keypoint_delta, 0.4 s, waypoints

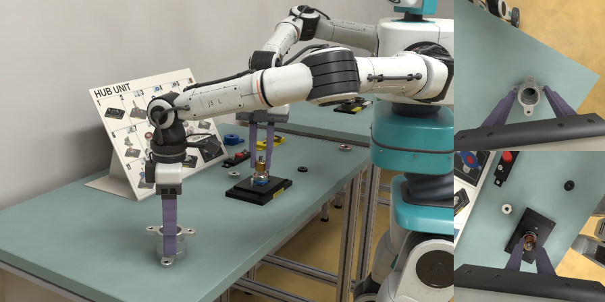R 95 454 1291, 0 100 1, 98 0 -20, 27. L -104 491 943, 0 100 1, 8 1 -100, 80. Base. Camera 531, 1 31 95, 100 -2 0

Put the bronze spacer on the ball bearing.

R500512502462501503538501488 L501499501495500538502502458 B500500500
